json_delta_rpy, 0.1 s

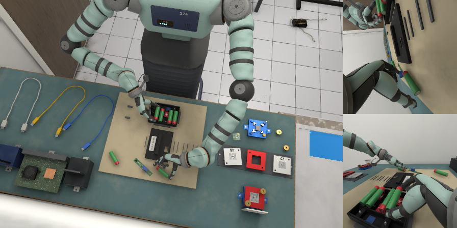R 401 -29 45, 5 79 -61, 100 -1 7, 39, tips 12 3 105, 13 73 105, 5 37 53. L 647 50 38, 65 -38 -66, 50 86 0, 51, tips 13 4 105, 12 -83 105, 6 -36 62. Base. Camera 842 96 1200, -36 -4 -93, -17 99 2

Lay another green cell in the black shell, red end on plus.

{"right": {"position": {"x": -0.1, "y": -0.2, "z": -2.8}, "grip": 0.30}, "left": {"position": {"x": -0.2, "y": -0.1, "z": -4.9}}}
